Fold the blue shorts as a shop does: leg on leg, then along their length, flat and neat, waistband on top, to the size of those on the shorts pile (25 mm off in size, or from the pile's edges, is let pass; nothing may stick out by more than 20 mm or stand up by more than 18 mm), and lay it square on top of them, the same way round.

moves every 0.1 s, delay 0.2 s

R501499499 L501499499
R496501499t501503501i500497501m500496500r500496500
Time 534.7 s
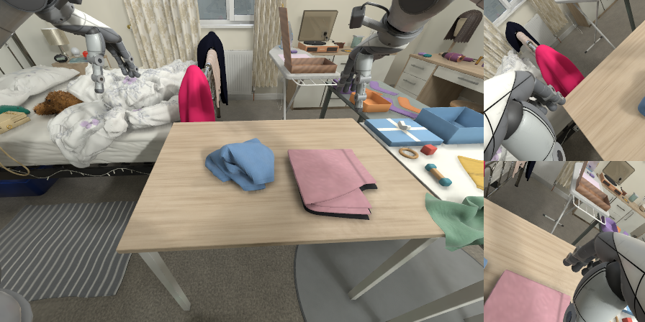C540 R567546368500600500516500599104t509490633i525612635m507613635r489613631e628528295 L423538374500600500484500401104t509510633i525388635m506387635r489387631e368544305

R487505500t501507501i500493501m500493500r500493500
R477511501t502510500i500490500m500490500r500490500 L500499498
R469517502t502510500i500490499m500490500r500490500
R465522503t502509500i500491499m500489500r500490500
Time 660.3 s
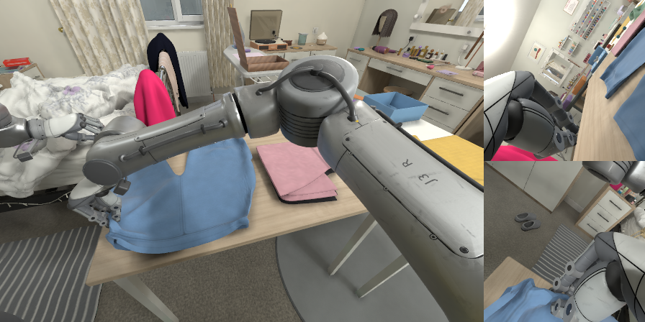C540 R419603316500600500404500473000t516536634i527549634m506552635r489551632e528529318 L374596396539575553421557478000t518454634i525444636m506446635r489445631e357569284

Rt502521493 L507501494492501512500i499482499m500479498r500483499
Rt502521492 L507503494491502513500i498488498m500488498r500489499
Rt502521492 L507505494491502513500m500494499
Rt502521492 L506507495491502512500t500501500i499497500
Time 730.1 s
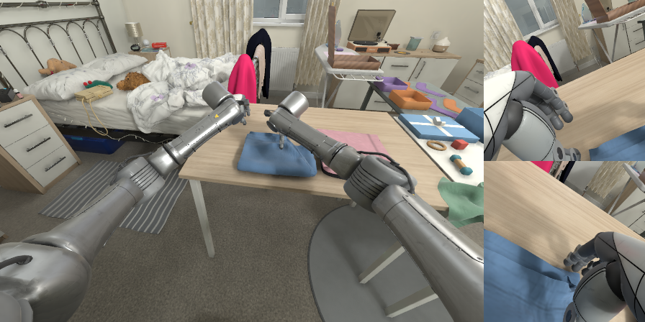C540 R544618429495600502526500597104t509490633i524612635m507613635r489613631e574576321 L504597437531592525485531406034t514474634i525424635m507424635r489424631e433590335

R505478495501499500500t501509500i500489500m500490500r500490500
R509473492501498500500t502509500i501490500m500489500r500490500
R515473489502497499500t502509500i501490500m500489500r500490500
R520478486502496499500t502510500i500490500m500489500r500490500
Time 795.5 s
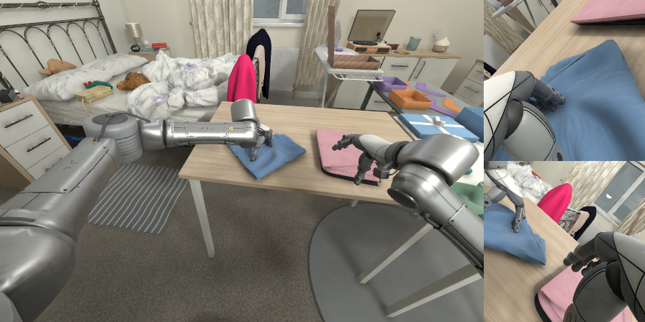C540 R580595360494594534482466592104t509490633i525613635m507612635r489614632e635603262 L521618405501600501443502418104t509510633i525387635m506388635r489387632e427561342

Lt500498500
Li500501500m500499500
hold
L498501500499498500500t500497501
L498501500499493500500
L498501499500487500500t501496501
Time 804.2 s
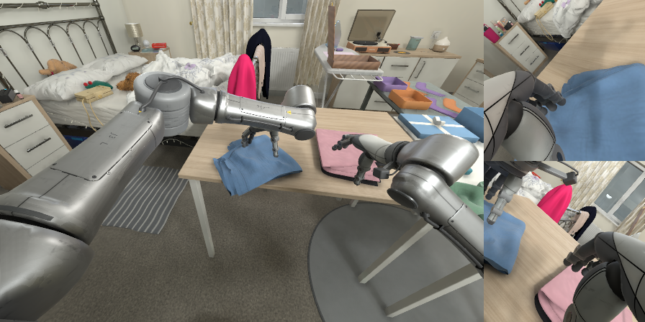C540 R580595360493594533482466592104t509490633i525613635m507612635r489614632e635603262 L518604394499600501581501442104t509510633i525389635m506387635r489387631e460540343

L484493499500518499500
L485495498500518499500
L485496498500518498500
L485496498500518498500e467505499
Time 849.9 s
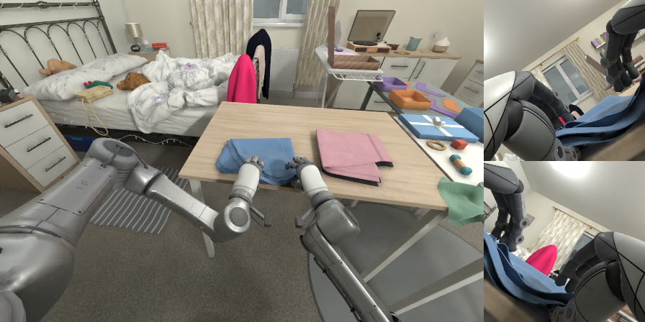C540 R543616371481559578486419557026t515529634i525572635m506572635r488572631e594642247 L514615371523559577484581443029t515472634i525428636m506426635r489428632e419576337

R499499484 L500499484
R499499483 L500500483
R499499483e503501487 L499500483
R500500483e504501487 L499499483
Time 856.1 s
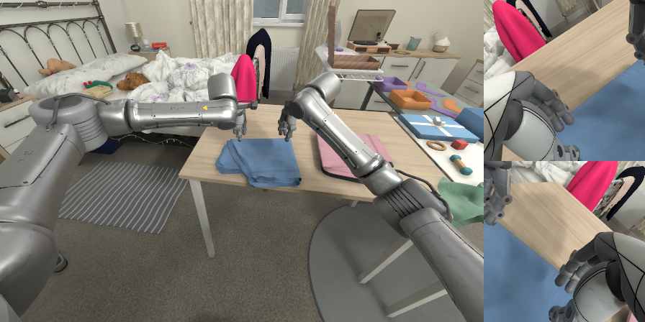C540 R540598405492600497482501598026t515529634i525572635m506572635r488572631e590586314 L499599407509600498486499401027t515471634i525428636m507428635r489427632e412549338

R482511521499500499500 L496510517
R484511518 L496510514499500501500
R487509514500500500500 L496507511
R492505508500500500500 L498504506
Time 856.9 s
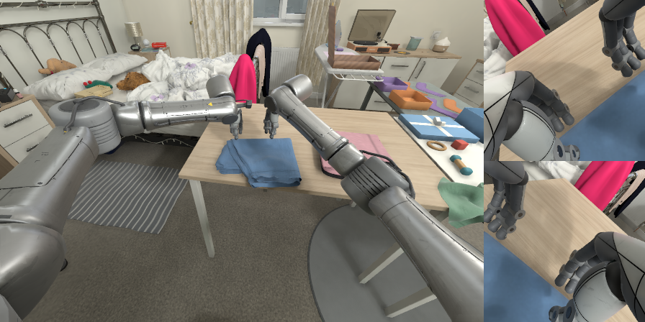C540 R529605420493599493482506598026t515529634i525572635m506572635r488572631e573577320 L495606419508599494487495401027t515471634i525428636m507428635r489427632e417552340

hold
hold
R501499498
hold
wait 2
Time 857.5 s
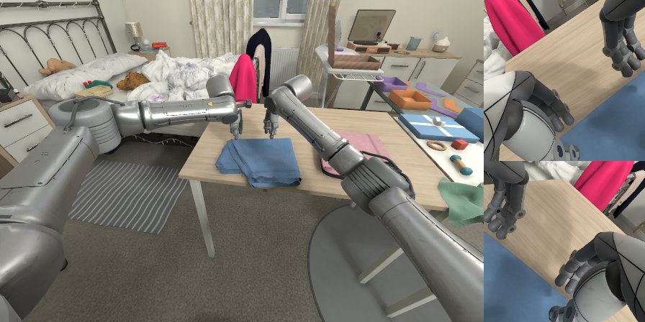C540 R529605420493600493482505598026t515529634i525572635m506572635r488572631e573578320 L495605419508599494487495401027t515471634i525428636m507428635r489427632e417552340

R499503499 L500504500
R497508500 L501509502
R497513500 L501513502
R499515499 L501514500
R501515498 L501514498
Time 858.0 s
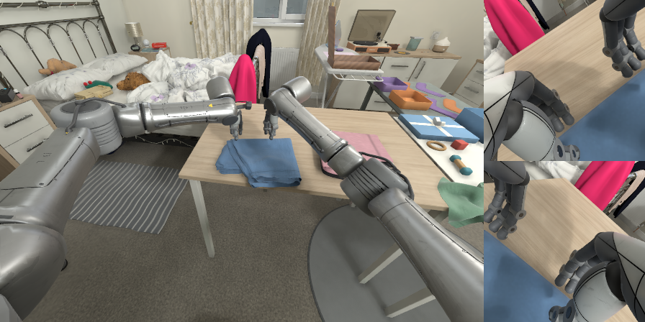C540 R528607420493600493482505598026t515529634i525572635m506572635r488572631e573579320 L495607419508599493487495401027t515471634i525428636m507428635r489427632e418553340

R501513498 L501512498
R501510499 L500511499
R501509499 L500510499
R501508499 L500508499
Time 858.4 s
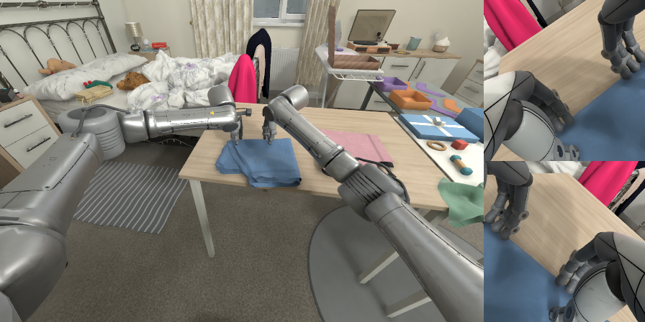C540 R528613420492599493482505598026t515529634i525572635m506572635r488572631e572582319 L495614420508599493487495401027t515471634i525428636m507428635r489427632e418557340

R500507498 L500507499
R500507498 L500507499
R501506499m501502500r500500501 L500507499e504502501
R501504499 L500507498m500500501
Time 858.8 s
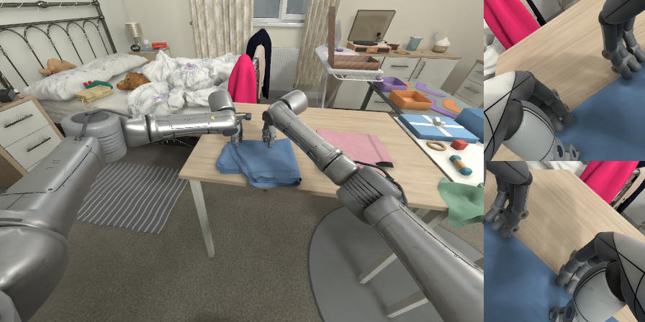C540 R528617420493600494482505598025t515529634i525571635m506571635r488572631e572583319 L495617420508599494486495401026t515471634i525428636m507428635r489427632e419559340

R501504499i500502501m501503501 Li499500500
Rm500503502
Lr500500499
Rm500504502r500502500
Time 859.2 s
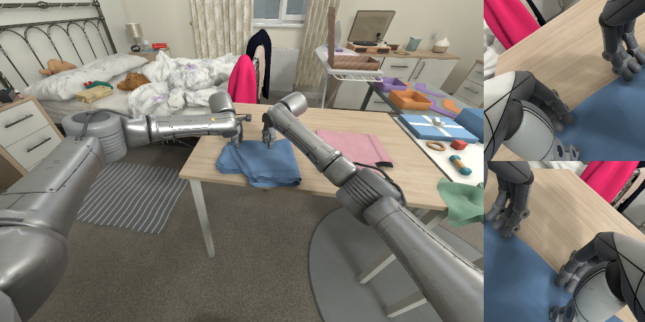C540 R528618421493600494482504598024t515530634i525570635m507570634r489571631e572584319 L496617421508600495486496401026t515471634i525429635m507429635r489428631e419559341

Ri500503501 Lt500499500m500498502
Rm500505502
Lr500500501
R501503500m500505502 L500505499m500497502
R501499500i500504500 L500501499
R501493499m500506502 L500495499
R504487498 L502489499i500500499
R507482498 L506483498
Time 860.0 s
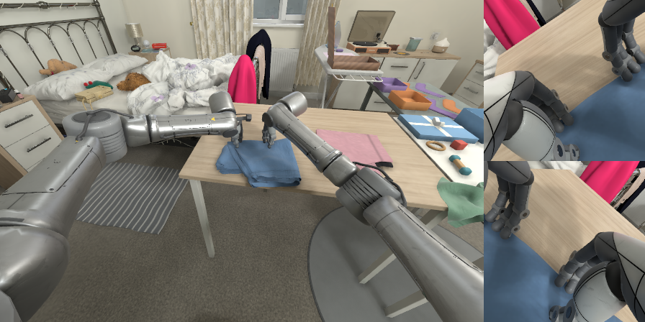C540 R528617421493600494481505598025t515530634i525571636m507571635r489573631e572584320 L496617421508600495486496401025t515470634i524428635m506429635r489428631e419559341

R513480497i500499500m500499500r500499500 L513480497t500501500i501500500m500498500
R519482497i500498500m500497499 L520483497m500501499
R525488498i500498500m500496499 L525488499
R528495498i500498500 L527494499m500502499
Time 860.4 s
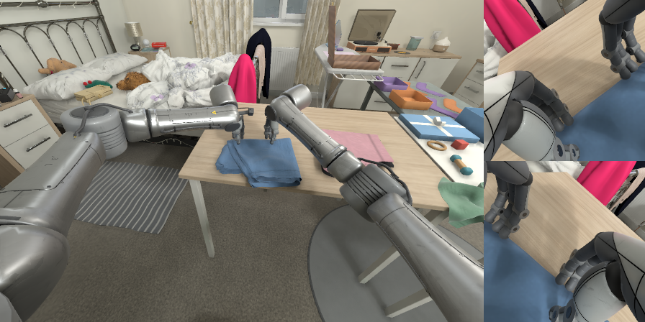C540 R530612420493600493482505598029t515530634i525574636m507576637r489573631e574581319 L497612420508599494487495401026t515470634i524429635m506427637r489428631e420555340

R525501498i500499500 L525500499
R520505498e511500498 L520505498e521503503
R513509498 L513509498
R508512498 L507512499
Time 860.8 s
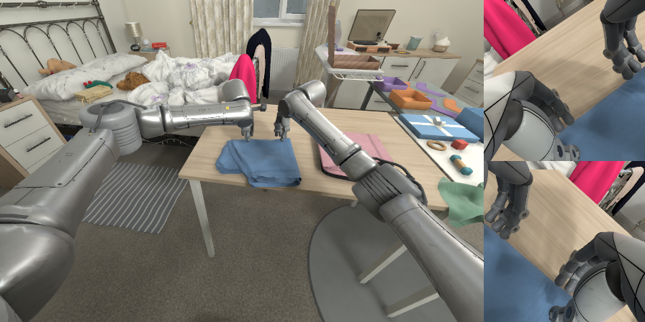C540 R541609420492600493482505598026t515529634i525572636m507572636r489572631e580581318 L508609420508599493487494401026t515471634i525428635m506428636r489428631e429555342

R503513499 L503513499
R500512499 L501512499
R499510498 L500510499
R500509498 L500509499
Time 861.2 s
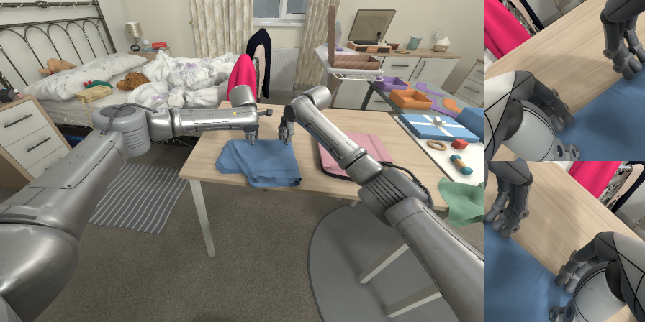C540 R545614419492599493482505598026t515529634i525572636m507572636r489572631e583583317 L512614420508599493487494401026t515471634i525428635m506428635r489428631e433557343

R500508499 L500507499m500499500
R500507499 L500507499r500499500
R501506499 Li499498501m500497501
Lm500496502r500497501
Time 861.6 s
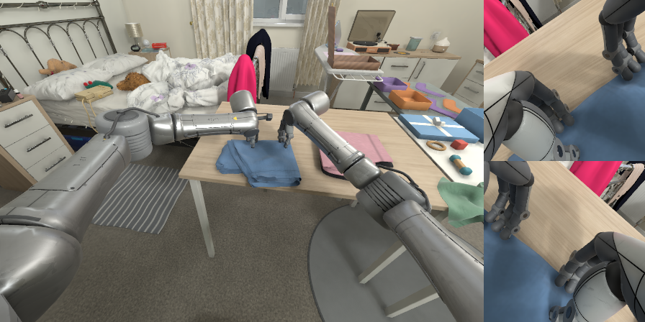C540 R545617420492600494482505598025t515529634i525571635m507571635r489572631e583585317 L513617420508600494487495401024t515471634i525430635m506430635r489429631e433559343

Ri500501500 L500504500i500497501r500496501
Rm499501501 L499503500m500495502
R501500499 L499499500i500496501r500496501
R501495499i500502500r500501501 L500494500m501495502
R501489499m500501501 L500488499r500496501
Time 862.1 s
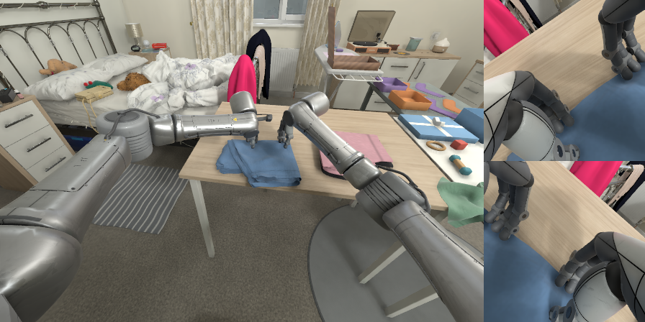C540 R545617420492600494481504598025t515530634i525571635m506571635r489572631e583585317 L512617420508600494487495401024t515470634i525430635m506430635r489429631e433560343

R501483498 L500483499
R500479497 L500479498i501500499m500499500r500501500
R500479498i500499500r500499499 L500479498i501502499m500502499e504488502
R500486499 L500486498r500502500e502491500
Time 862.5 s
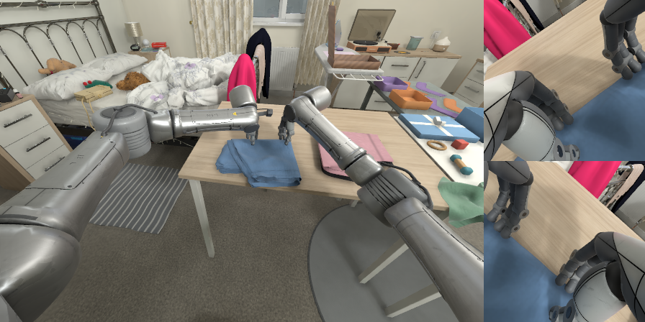C540 R545612419493600493482505598027t515529634i525573635m506572636r489573632e583583317 L512612420508599494487495401028t515471634i524426636m507425636r489425632e433557343

Rm500499499 L499495499i500501500m500502499
Lr500501500
hold
hold
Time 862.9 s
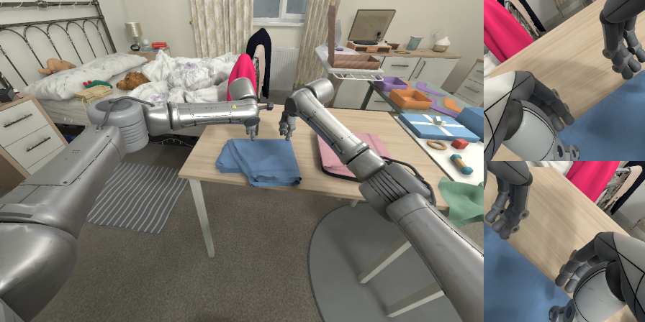C540 R545607419493600493482505598026t515529634i525572635m506572635r489572631e583580318 L512608420508599494487495401027t515471634i525428635m507428635r489427632e432553343

hold
hold
L500499499
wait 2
R500498495500503500500 L499498498501503500500
R500497490501507500500 L498498498501508500500
R499497485501511500500 L497499498501513500500
R499497483501513499500 L497499497501516499500
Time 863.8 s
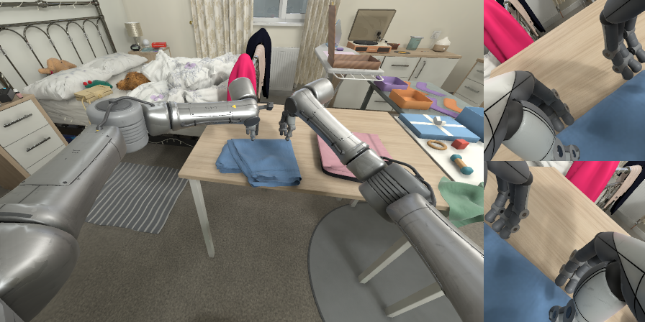C540 R545607419492599493483505598026t515529634i525572635m506571635r489572631e583580318 L512607420508600494485495401027t515471634i525428635m507428635r489428632e432553343

R499498482501515499500 L496499497502518499500
R498498481502515499500 L495499498502518500500
R497498482502515499500 L496499498502518500500
R497499482501515499500e498508496 L497499498502518499500
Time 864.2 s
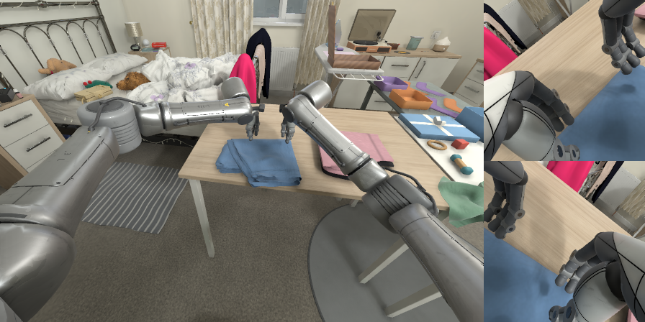C540 R545607413492600497502503600026t515529634i525572635m506571635r489572631e586587315 L511607419507600494464497407027t515471634i525428635m507428635r489428632e427553342

R495499483501515499500 L497499497502518499500
R494499483501514499500 L497499497501518499500
R493500483500514500500 L497500497501519500500
R494500484500513500500 L498500497501519499500
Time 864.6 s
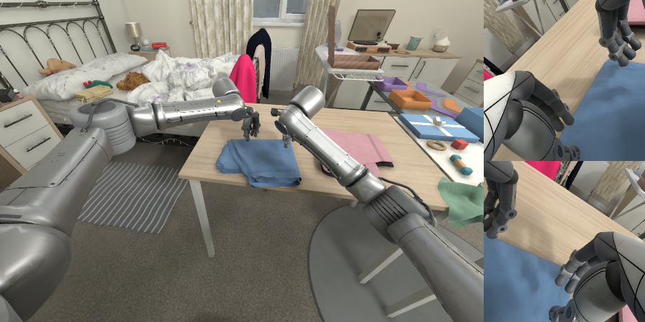C540 R544607406493600502524500597026t515529634i525572635m506571635r489572631e586592312 L509608419506600496440500420027t515471634i525428635m507428635r489428632e424554341

R493501484500513499500 L498500497500518499500
R492502484500513499500 L497501497500518500500
R491503485500513499500 L498501497500518500500
R492503485500513499500 L498501497500518500500e515503502
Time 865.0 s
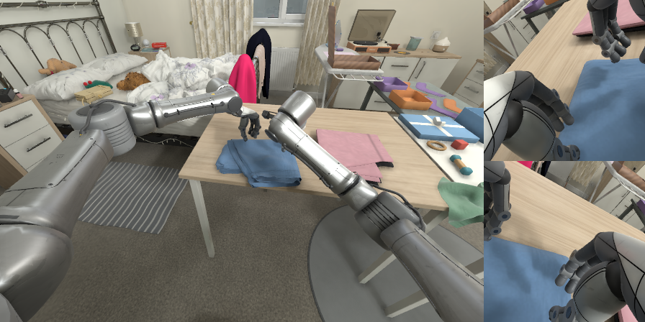C540 R541607399494600504542499591026t515529634i525572635m506571635r489572631e583596311 L508608418506600495421501439027t515471634i525428635m507428635r489428632e424555341

R491504485500513499500 L498501497501519500500
R491504485500513500500 L499501497501518499500
R492503488500510500500e490501501 L499501498500514499500
R494503492500507499500e497496503 L499502498500511500500
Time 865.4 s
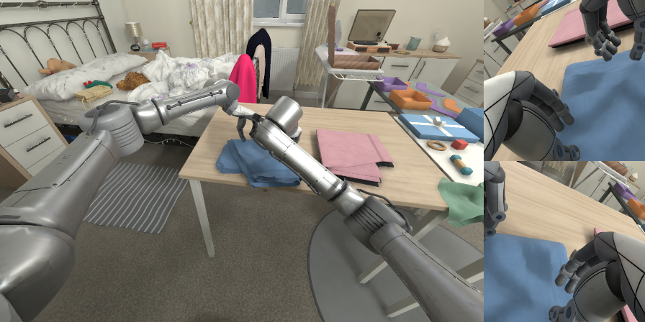C540 R538609393496600506559498581026t515529634i525572635m506571635r489572631e577600311 L507609417504600494408502462027t515471634i525428635m507428635r489428632e428556342

R497508495500504499500e503496502 L500507498
R500514497e504501499 L501513498
R501515499e503504497 L500514499500500500500
R501513499 L500512498
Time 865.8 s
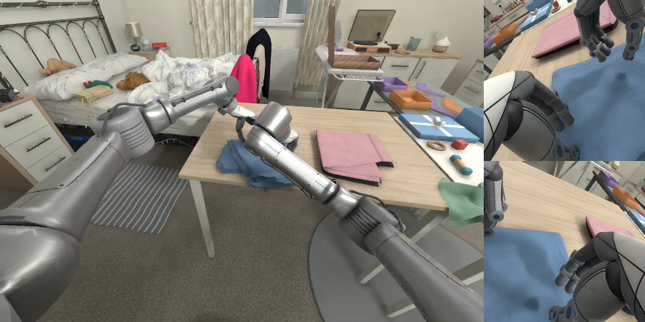C540 R535611390497600507568497573026t515529634i525572635m506571635r489572631e575600311 L507611417504600494403503478027t515471634i525428635m507428635r489428632e433558343

R500509499 L500510498
R500507499 L500507498
R500505499 L500505498
R500504499 L500504498m499500500
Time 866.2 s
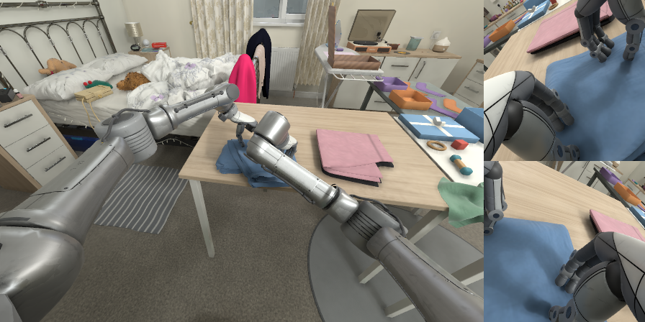C540 R535617390497600507568497573026t515530634i525572635m506571635r489572631e576602309 L507617417505600493403503478026t515471634i525428635m507428635r489428632e434561343

hold
Rm500501501
Lm500501501
hold
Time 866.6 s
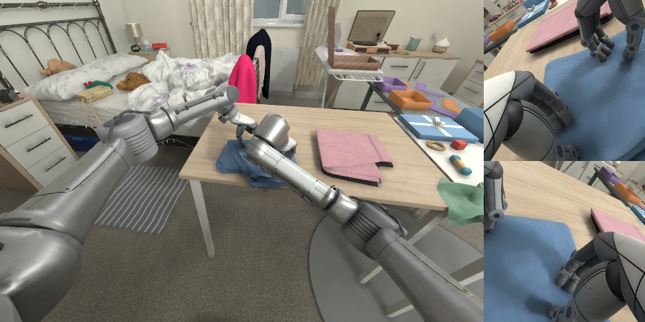C540 R535618390497600507568497573025t515530634i525572635m506572635r489572631e576603309 L507618417504600494403503478026t515470634i525428635m506428635r489428631e434562343

R501503500t500498501i500500501
R502503503500497500500 L499503499500497500500
R504502506500494500500 L498503499500494500500r500499500
R506503510500491500500 L496503499500490500500i499500500
R507503513500488500500 L495504500499487500500
R508503515500487500500 L495504499499486500500
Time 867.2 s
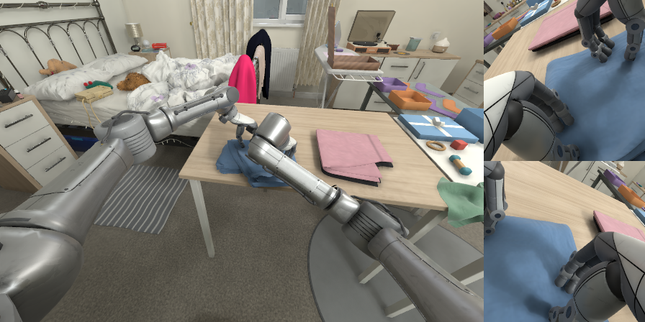C540 R535618392497600507565497576027t515528635i525571636m506571635r489572631e578602310 L507618417505600494403503474025t515470634i525428635m506429636r489428631e433562343

R508503516500486500500t500502500m501502501 L495503498500486500500e485496499
R507503516500486500500t501503499 L495503498500486500500m500500499
R507503515501486500500t501504499i501502500m501503501 L495503498500486500500i501500500r500501500
R507503515501486500500 L496503496499486500500t499503501
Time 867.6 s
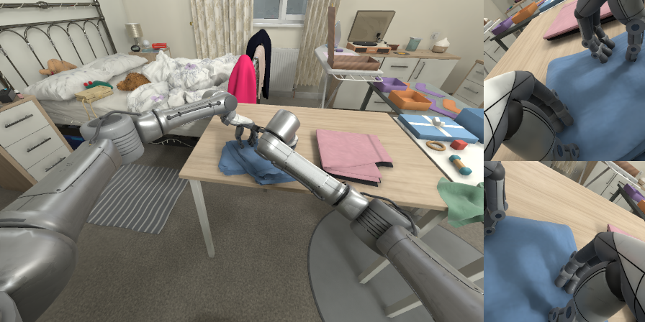C540 R538618397496600505553498585027t515527635i525571636m506571635r489572631e582600310 L505618418506600495409503459024t515469634i524428635m506429636r489427631e425561342

R506503514501486500500t501504499i501502499m500503500 L496503495499486500500
R505503514501486500500 L497503495500486500500t499504501
R504502514501486500500i500501500 L498503494500486500500
R504502513501486501500i499502501m499502501e508491502 L498504493500486500500m500500501
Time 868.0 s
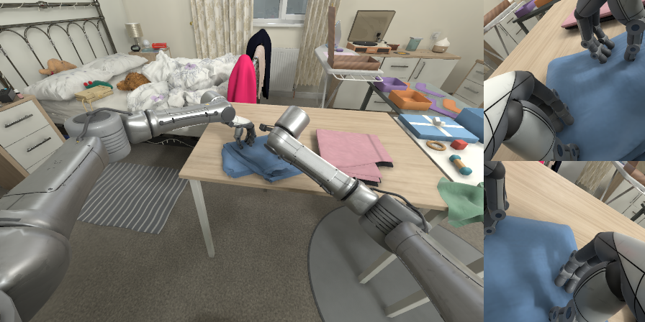C540 R540618404495600504532498595026t515529634i525571635m507571635r489572631e586597311 L504618417507600496420503440025t515469634i525428635m506428635r489428631e419559341

R504502513500486501500t500505499i499499500m499499500r500496500 L498503492499486500500
R503502512500487500500t501509498i499496499m500498500 L499503491499486500500t499504500
R502502511501487500500t501510498i500495499m500498500 L499504491500486500500
R501502510501486500500t500507498 L499503491500486500500
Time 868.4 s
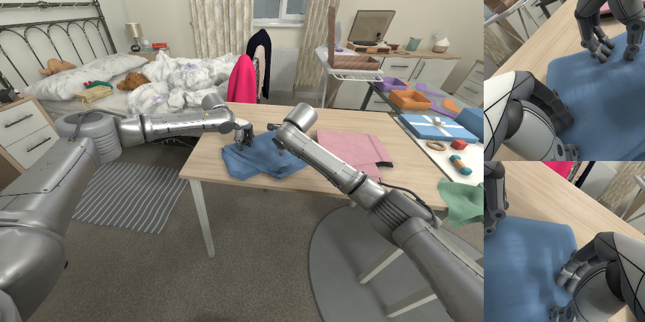C540 R541618409493600503512498599025t515530634i525572635m506572635r489571631e589593311 L503618415507600498434503425025t515470634i525428635m506428635r489428631e415559339

R501501510501486501500t500503499i500499500r500498500 L500503490499486500500
R500501509501486501500t499500501i500501501m500501501 L500503488499486500500
R499501508500486500500t499498501i500502501 L501503487500486500500r500501499
R498501507500486500500t499498501m500502501r500499500 L501503487500486500500i499500501e503505501
